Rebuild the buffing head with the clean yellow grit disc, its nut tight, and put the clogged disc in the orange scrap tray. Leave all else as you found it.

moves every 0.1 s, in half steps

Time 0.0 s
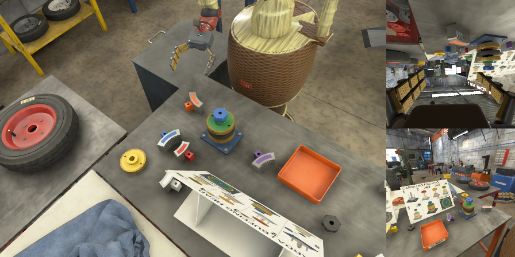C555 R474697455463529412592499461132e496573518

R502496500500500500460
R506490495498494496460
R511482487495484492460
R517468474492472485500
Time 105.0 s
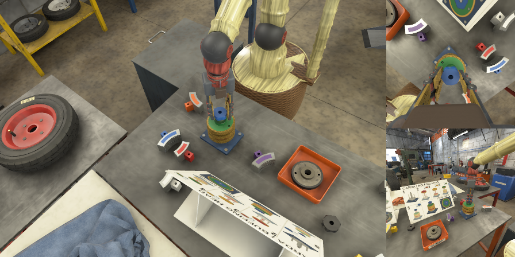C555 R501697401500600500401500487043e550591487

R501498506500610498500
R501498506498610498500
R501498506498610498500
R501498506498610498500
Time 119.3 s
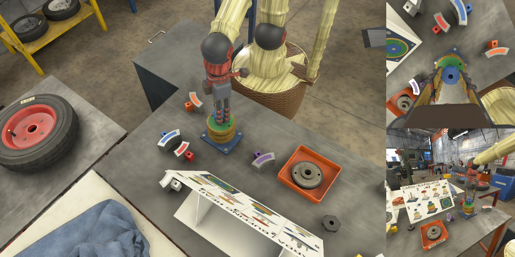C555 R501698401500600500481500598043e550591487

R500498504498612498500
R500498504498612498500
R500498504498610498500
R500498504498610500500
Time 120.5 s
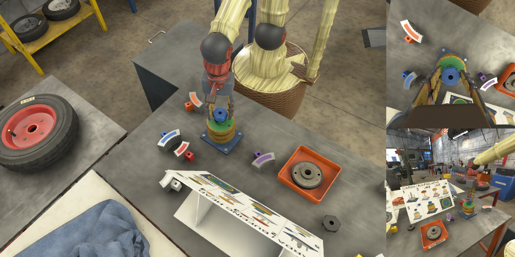C555 R501698402500600500597500475052e550591487

hold
hold
hold
hold
R500496502500470502500
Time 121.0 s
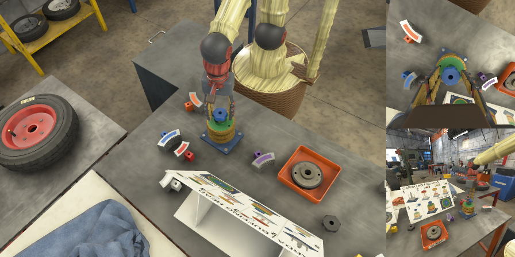C555 R501698402500600500597500476058e550591487

R500496502500438502500
R500498504500412500500
R498498504500398500500
R498498504500392500500
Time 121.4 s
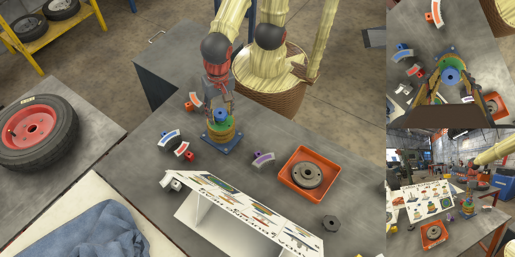C555 R501698402500600500594500533058e550591487

R500496502500392502500
R500496502500392502500
R500496502502392502500
R500498504502392502500
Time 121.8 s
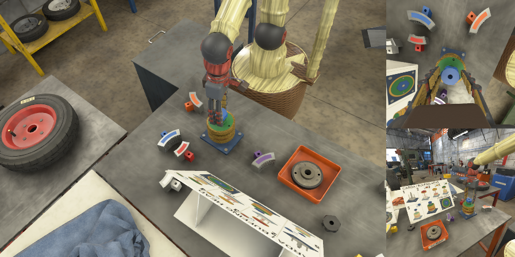C555 R501698402500600500532500595058e550591487

R500498502500392500500
R498496504500390500500
R498496504500390502500
R500498502500392502500
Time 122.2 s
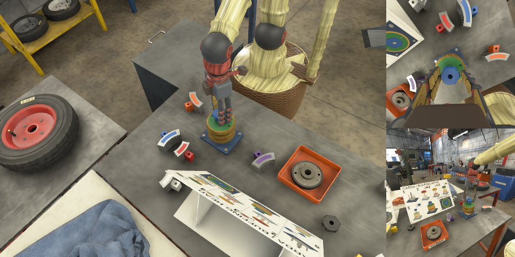C555 R501698402500600500462500593058e550591488

R500498502502392502500
R500496502502392502500
R500496502500392500500
R500496504500392500500
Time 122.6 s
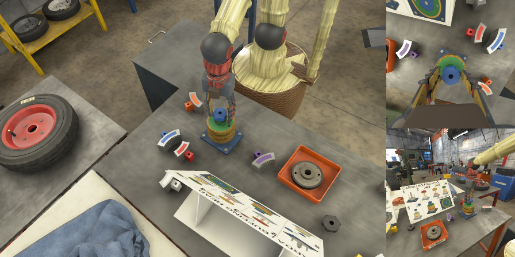C555 R501698402500600500404500527058e550591487

R498498504500390502500
R498498502500390502500
R500498502502392502500
R500496502502392502500
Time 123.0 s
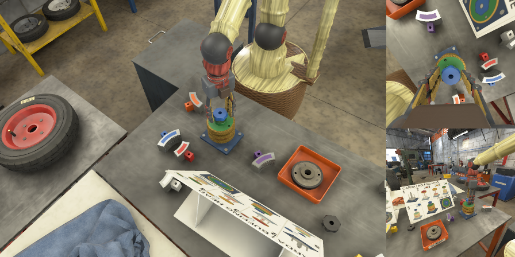C555 R501698402500600500414500449058e550591487

R500496502500392500500
R500496504500392500500
R498498504500392502500
R500498502500390502500
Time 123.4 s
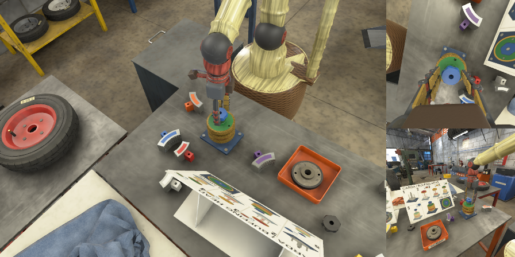C555 R501698402500600500478500403058e550591487

R500496502500396500477
R500496502500426500500
R498496502500458500500
R500498504500482500500
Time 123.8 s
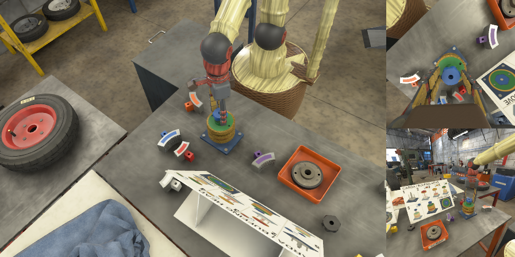C555 R501698402500600500524500403058e550591487

hold
hold
hold
hold
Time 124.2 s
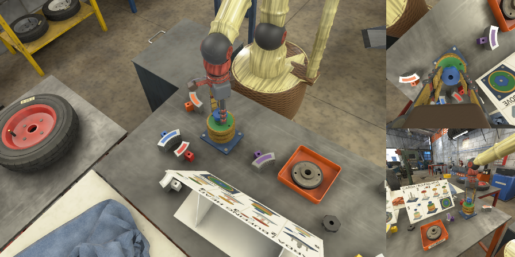C555 R501698402500600500526500403045e550591487

hold
R498496504500530500490
R498496504500562500500
R498496504498586500500
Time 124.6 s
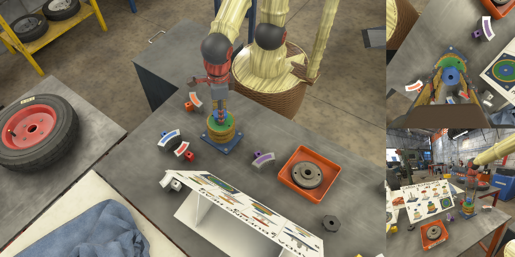C555 R501698401500600500497500400044e550591487

R498496504498600500500
R498496504498608498500
R498496504498608498500
R498496504498608500500
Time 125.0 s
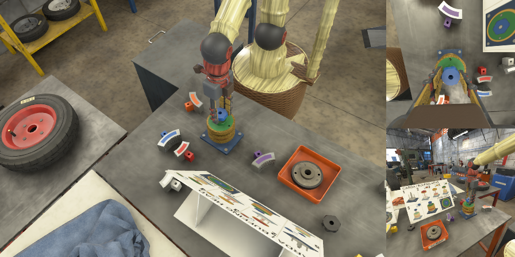C555 R501698401500600500428500431044e550591487

R498496504500608500500
R499496506500610498500
R499496506500610498500
R501496506500608498500
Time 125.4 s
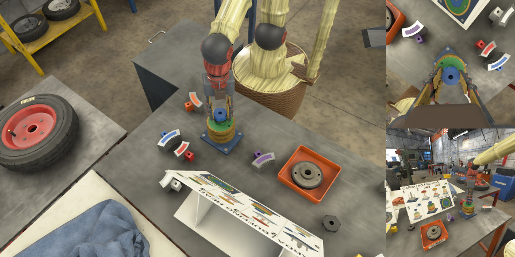C555 R501698401500600500400500504044e550591487

R501496506500608498500
R501496506498608498500
R501496506498608498500
R501496506498608498500
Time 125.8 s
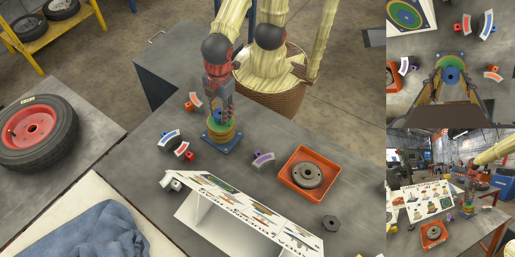C555 R501698401499600500433500574044e550591487

R501496506498610498500
R500496504498610498500
R500498504498608498500
R500498504498608498500
